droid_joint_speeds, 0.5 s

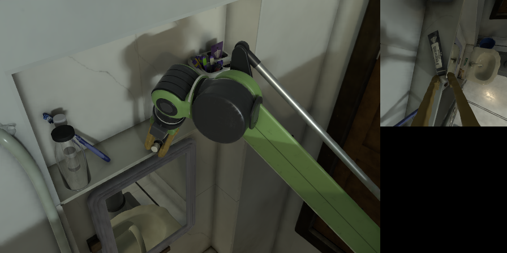R joints -22 12 51 -14 66 -89, 692 199 1749, 44 -6 -90, -82 -43 -38, 20. Torso joints 382. Camera 159 537 2328, 59 -50 -63, -64 -77 0

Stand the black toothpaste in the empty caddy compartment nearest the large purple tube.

[0.00, 0.00, 0.00, 0.00, 0.00, 0.00, 0.92, 0.000]
